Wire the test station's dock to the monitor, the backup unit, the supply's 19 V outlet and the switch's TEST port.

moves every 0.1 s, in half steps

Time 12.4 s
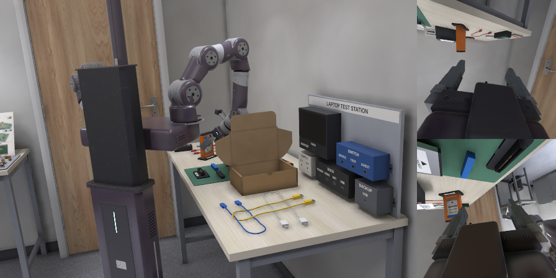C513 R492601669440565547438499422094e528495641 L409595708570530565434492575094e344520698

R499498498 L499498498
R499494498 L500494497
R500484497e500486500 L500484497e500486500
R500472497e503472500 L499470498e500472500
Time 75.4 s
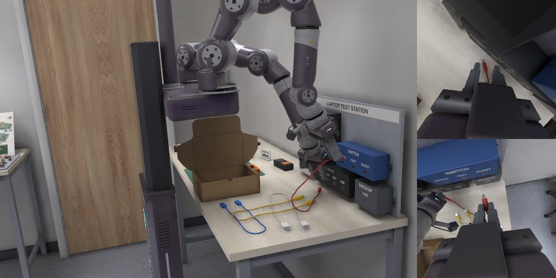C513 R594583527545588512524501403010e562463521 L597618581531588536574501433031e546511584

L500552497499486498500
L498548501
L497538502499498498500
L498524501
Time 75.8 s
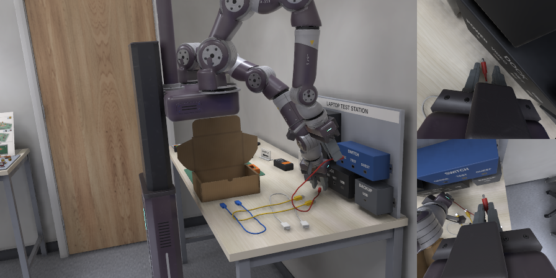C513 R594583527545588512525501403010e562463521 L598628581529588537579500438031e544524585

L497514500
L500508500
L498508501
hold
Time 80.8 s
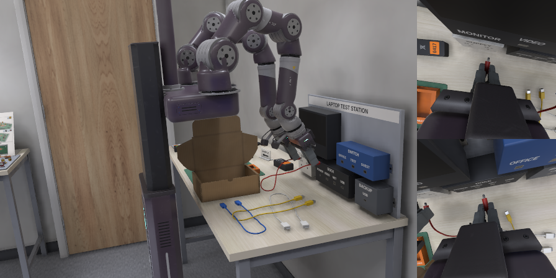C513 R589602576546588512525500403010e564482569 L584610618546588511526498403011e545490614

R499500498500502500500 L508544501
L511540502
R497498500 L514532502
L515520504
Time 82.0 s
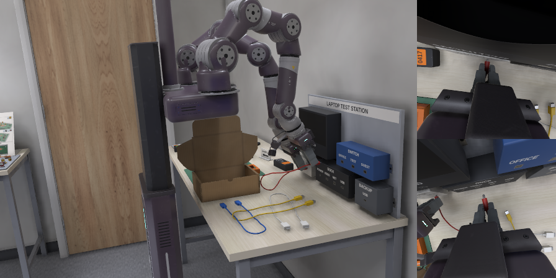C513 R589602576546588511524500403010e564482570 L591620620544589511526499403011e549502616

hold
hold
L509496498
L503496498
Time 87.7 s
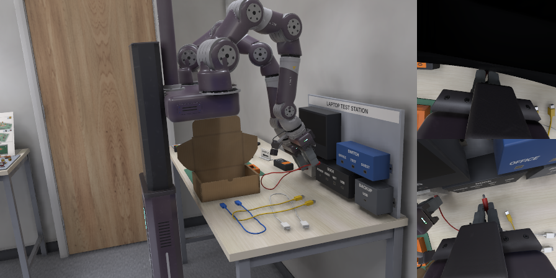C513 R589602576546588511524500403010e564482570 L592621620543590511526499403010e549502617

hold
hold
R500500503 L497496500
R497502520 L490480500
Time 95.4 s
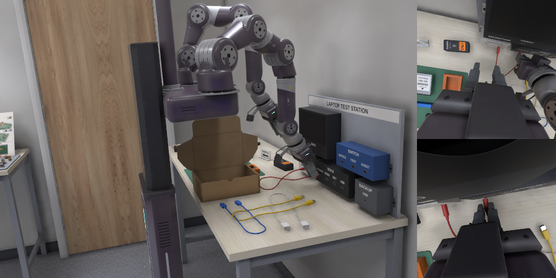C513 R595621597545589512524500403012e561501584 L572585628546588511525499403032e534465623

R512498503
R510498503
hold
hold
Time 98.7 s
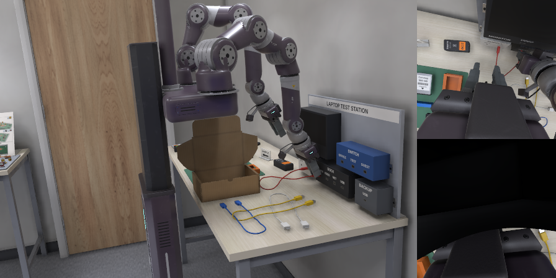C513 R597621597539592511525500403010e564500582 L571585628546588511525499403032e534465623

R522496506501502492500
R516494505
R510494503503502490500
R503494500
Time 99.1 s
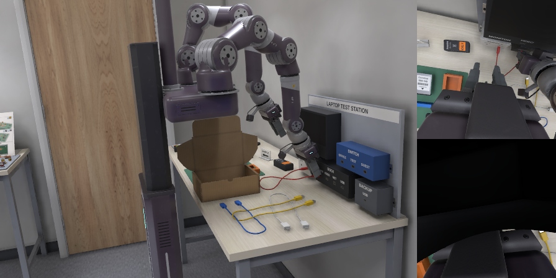C513 R597621597540591510525500403010e563500583 L572585628546588511525499403032e534465623

R497492500502500493500
R494492499
hold
hold
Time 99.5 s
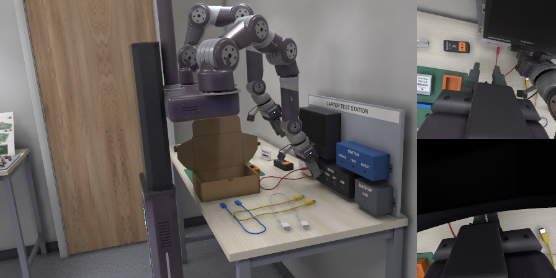C513 R597621597543590511525500403010e562500583 L572585628545588511525499403032e534465623

R497494500 L489488498499488498503
R497494500500500497514 L483478500500478500504
L476470501502468499500
R496494498500500500500 L473468500503462500503
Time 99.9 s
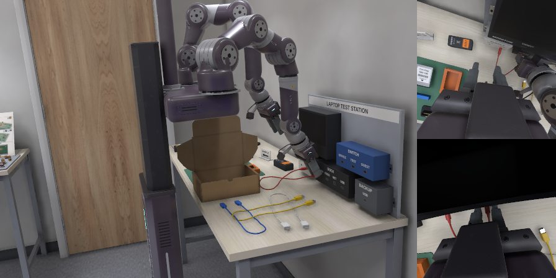C513 R597620597544589511525500403024e562500583 L569581628544588517539498408036e532462620

R492484496 L473466500503460500500
R486466495 L473466500501460502500
R475450494500496500500 L474470499501464502500
R468442491500490500505 L477474500503470500500
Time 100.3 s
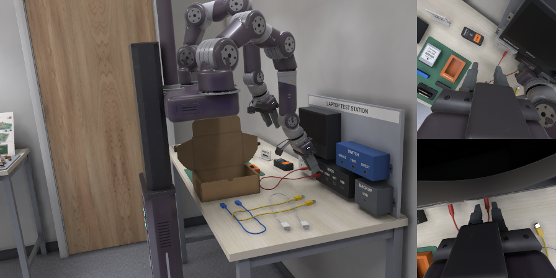C513 R594614596543589512526500403024e561493583 L564574628537588529563499423039e531455614

R464436492500476500500 L480480500503478500500
R461434492500464500504 L486484498500484500503
R466446491502460499500 L492490499500490500500
R471460492502460499504
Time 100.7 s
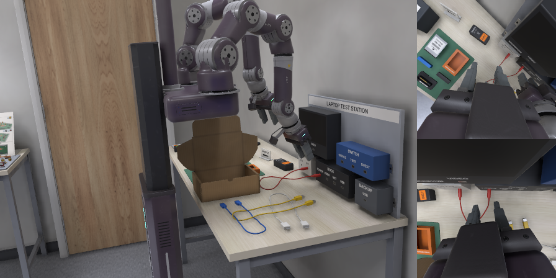C513 R587601595540589522547500412033e559480578 L561571628532588534573500431042e530452612

R475472494499462498500
R479476496499466498500 L500500500
R482480496502472499500
R485482496502476499503
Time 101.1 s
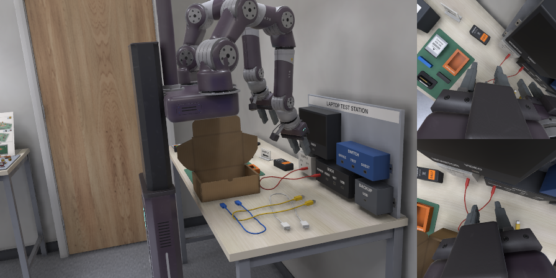C513 R583595594535588531567500426037e559475573 L561571628532588534573500432042e530452612

R488486497500480500500
R490490497500486500500
R494494499500492500500
hold
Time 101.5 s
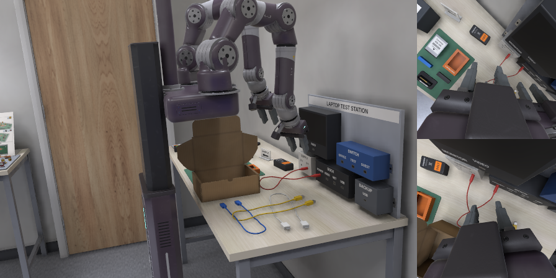C513 R581593593531588535575499434040e560473571 L561571628532588534573500432042e530452612

hold
hold
hold
B500500496
B500499484
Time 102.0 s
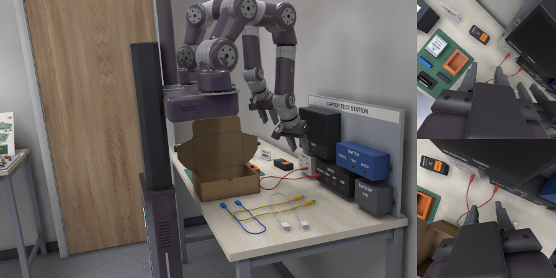C513 R581593592532588535575499433040e560473570 L561571627532588534572500431042e530452612

B500499467
B500498451
B500498440
B500498434
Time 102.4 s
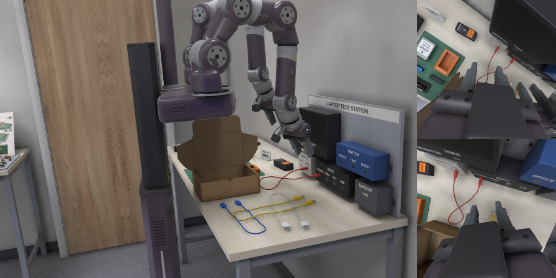C513 R582593576536588529564499423040e558473559 L568571613537588529561500421042e534452604

B500498433
B500498438
B500498447
B500499461
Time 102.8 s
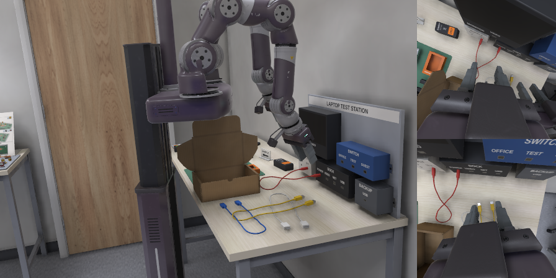C513 R580593557541588523549500413040e553473545 L572571597542588522547500411042e538452593

R498498501 B500499478
hold
R500498503500500500500
R498498501
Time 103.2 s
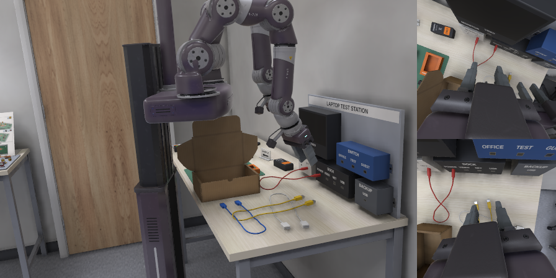C513 R579593555541588522547500412040e552473541 L573571595542588521544500410042e538452590

hold
hold
hold
R497516500 L498510501
R498536501500498500496 L498522501
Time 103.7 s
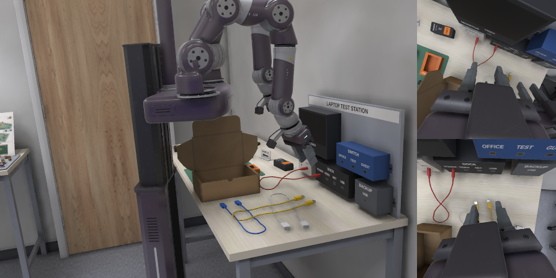C513 R579595555541588522547500412040e552475541 L573572595542588521544500410042e539453590

R498552501 L498530501
R497562500500496500500 L500536500
R496570501 L498538501
R496576501500498500497 L497538500
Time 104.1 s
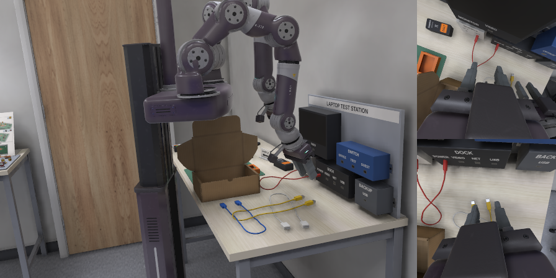C513 R579606555541588523549500413036e556488541 L573579595542588521545500410042e541460588

R496574501 L497536500
R496566501500498500500 L498534501
R496556501 L498528501
R497548500 L496524501
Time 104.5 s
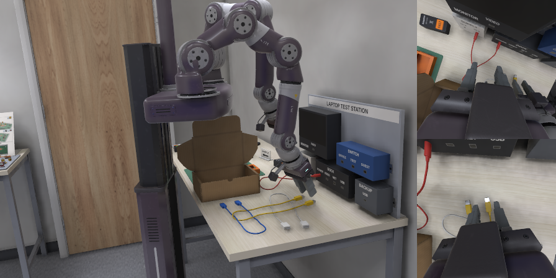C513 R579623555540589524551500414033e557503542 L573587595542588521545500410042e543468586

R497540500 L497520500
R497530500 L498516501
R497520500
R500512500
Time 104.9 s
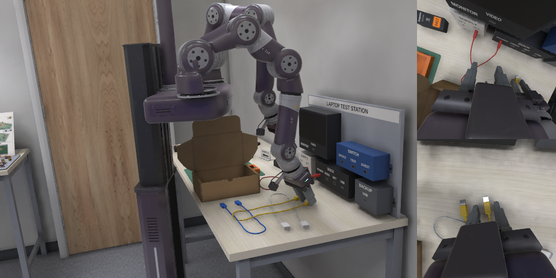C513 R579630555540589524550500414033e557510541 L573591595542588521544500410042e544471585

R498508501
R498506501
hold
R498506501 L500500500
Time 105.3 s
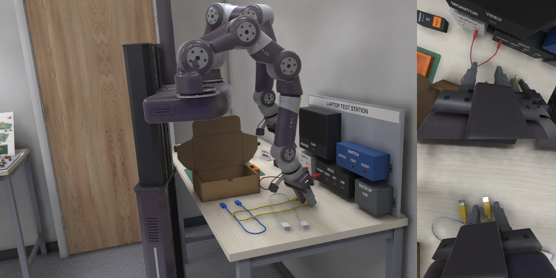C513 R579631555541588523550500414033e557511541 L573591595542588521544500410042e544471586

R498506501500500500500
hold
hold
R498504501500500500466
hold
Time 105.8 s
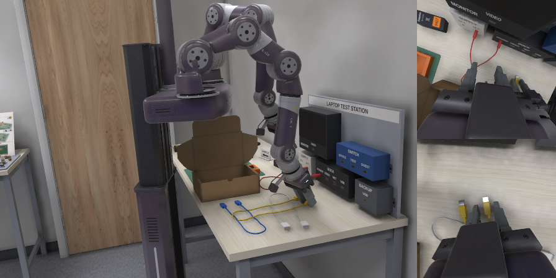C513 R579631555541588524551500414018e557511541 L573591595542588521544500410042e544471586

R498502501
R500502500
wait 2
R500500500
R502496499 L498500497
R504480492 L498508484
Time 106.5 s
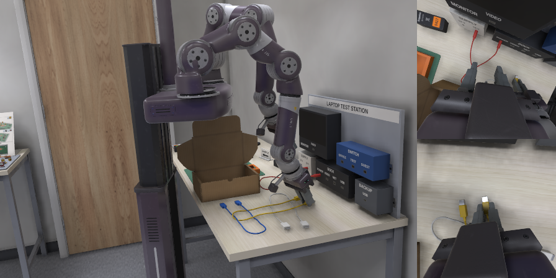C513 R579631555541588524550500414014e557511541 L573591595542588521544500410042e544471585

R507464482 L499516468500498500500
R516458465 L497524452
R524460449 L497532442
R531470439 L496542438500500500500
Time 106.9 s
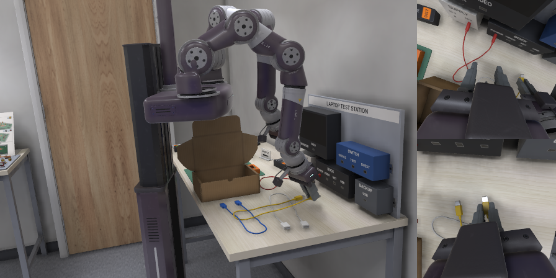C513 R583623548541588524551500414014e558503534 L573596585542588522545500411042e543477577

R533482438 L497548437500498500500
R531490444 L498550444
R525492454 L498546454
R521492464 L498542464
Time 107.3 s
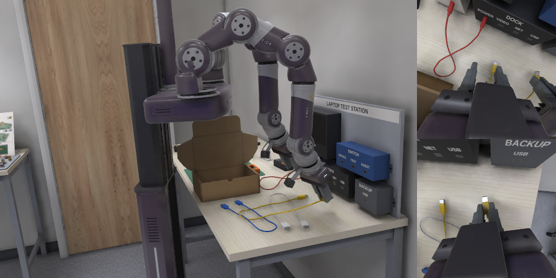C513 R589620536541588524551500414014e560500522 L573607573541588523546501411042e542488568

R514494475 L498538474
R506496488 L498530481
R502496496 L499522486499500498500
L498512491
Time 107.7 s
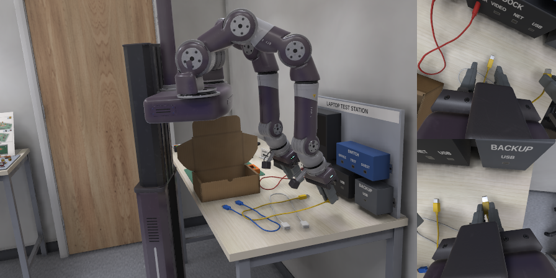C513 R591620532541588523550500414014e560500519 L572614568541588522546501411042e541495565

hold
hold
hold
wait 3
R498498504
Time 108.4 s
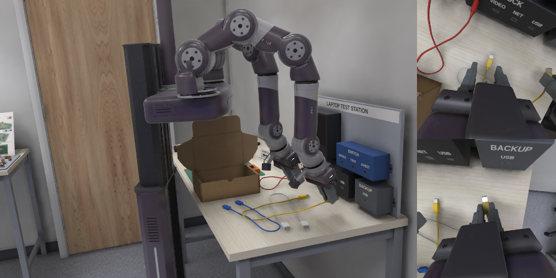C513 R591620532541588523550500414014e560500519 L572615567542588522546500411042e541496564

R499498506
hold
hold
hold
L509514498498510501500
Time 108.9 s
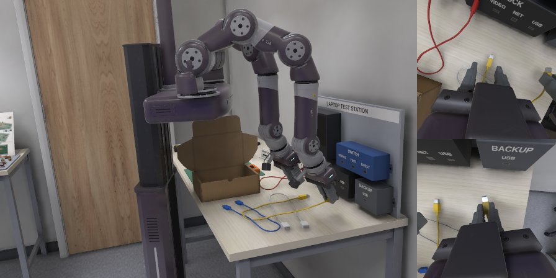C513 R592620532541588523550500414014e560500520 L572615567542588522546500411042e541496564

L519532496498520501500
L519546496500520500500
L515552496500518500500
L508548497
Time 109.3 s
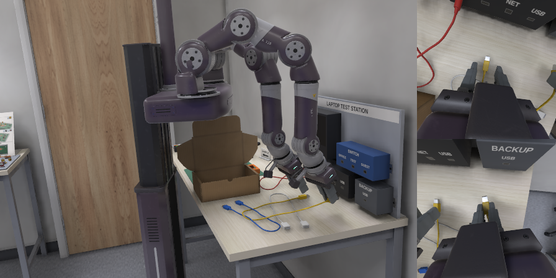C513 R592620532541588523550500414014e560500520 L577624566544588517534501406042e543505566

L502536499
L498524501499502498500
L498514501
L500508500
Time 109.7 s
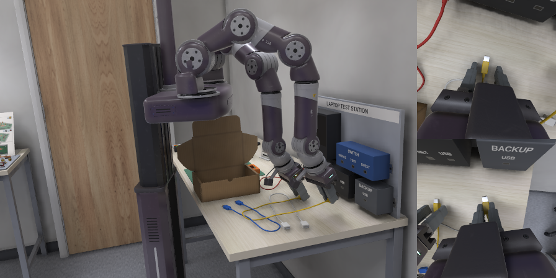C513 R592620532541588523550500414014e560500520 L577630566545588516532500405042e543511567

L498508501
hold
hold
hold
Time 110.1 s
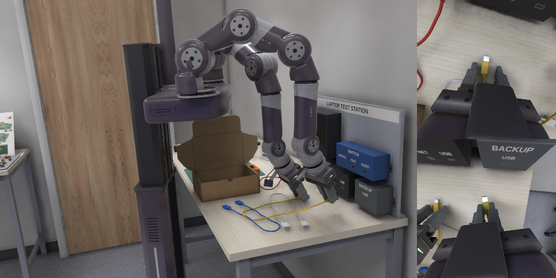C513 R592620532541588523550500414014e560500520 L577631566545588515532500405041e543512567

L498504501500500503460
hold
L496502505500500500500
L496502508
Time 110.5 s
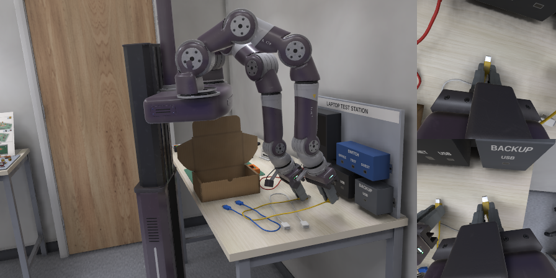C513 R592620532541588523550500414014e560500520 L577631565545588515532499405014e543512567

R497498502500500500500
hold
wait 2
R500498503
L498498507
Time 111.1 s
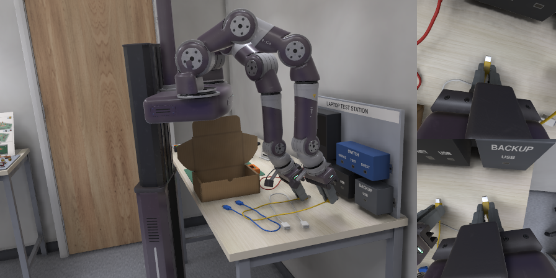C513 R591620532541588524550500414014e560500519 L577631565545588515532499405014e543512567

R500486503 L498488507
R501466502500502500500 L498472504
R506446501500506500500 L501454502
R508430501500510500500 L507440502
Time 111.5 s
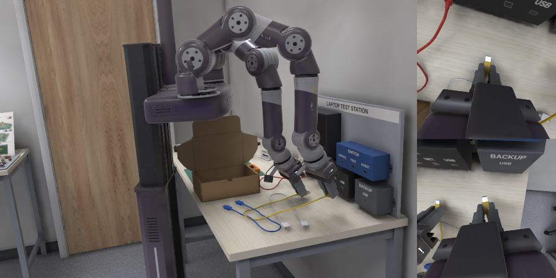C513 R592613532541588523549500413014e560494520 L577626566545588515532499405014e543506567

R514418499500514500500 L516436505500502500500
R520410500500518500500 L532436506500504500500
R523412500500520500500 L544442509500504500500
R523418500500518500500 L549454508500504500500
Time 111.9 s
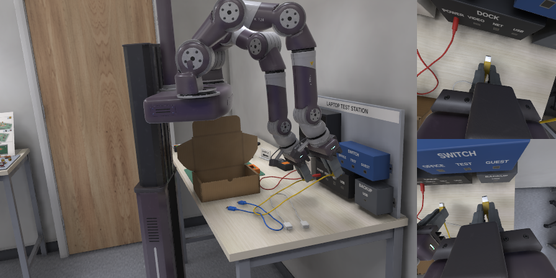C513 R595598532543588518539500408014e557477523 L582614567545588513530499405014e547493570

R518428501501516502500 L548466507502506499500
R516438501500514500500 L544476505502506499500
R513450500500512500500 L536482505499504498500
R510460500500508500500 L528486507
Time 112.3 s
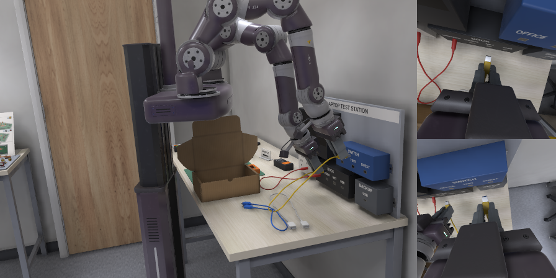C513 R600582531545588513527500404014e553465525 L593607568545588512526500403014e553489574

R504474502500506500500 L518490504500502500500
R501488502 L507494502
L500498503
R498498501
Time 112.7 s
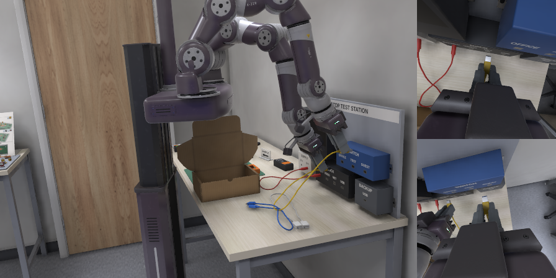C513 R601579531545588512524501403014e552462526 L596606569545588512525500403014e554488575

hold
hold
L498498501
hold
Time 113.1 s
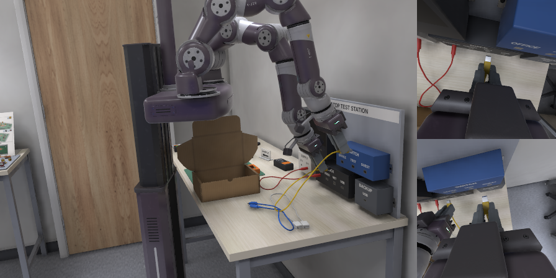C513 R601579531545588512524501403014e552462526 L596606569545588512525500403014e554488575

hold
hold
hold
L498514501499500498500
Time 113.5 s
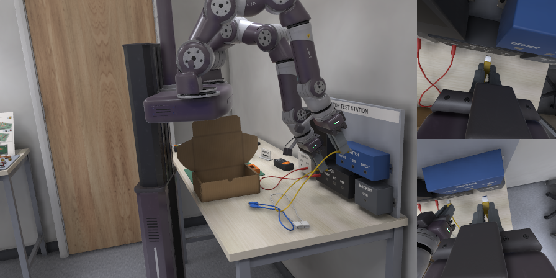C513 R601579531545588512524501403014e552462526 L596606569545588512525500403014e554488575

L500532500
L500544500
L503548500499500498500
L506544501
